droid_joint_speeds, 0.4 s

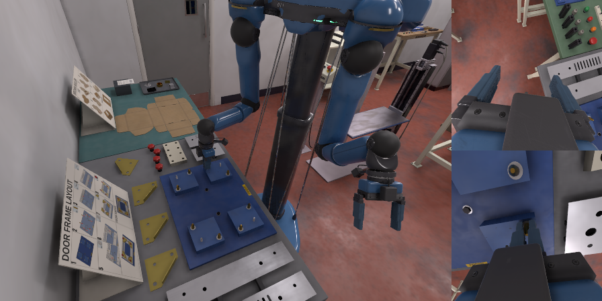R joints 5 -20 119 0 -99 25, 308 -237 55, 0 0 -100, -50 -87 0, 10. L joints 37 -3 141 1 -103 -1, 394 446 287, 48 34 -81, 57 -82 0, 94. Torso joints 804. Base. Camera 956 311 861, -63 -43 -64, -58 81 3

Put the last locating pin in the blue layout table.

[0.00, 0.00, -0.04, 0.00, 0.04, 0.00, 0.68, 0.00, 0.00, 0.00, 0.00, 0.00, 0.00, 0.00, 0.000, 0.000, 0.000, 0.000]
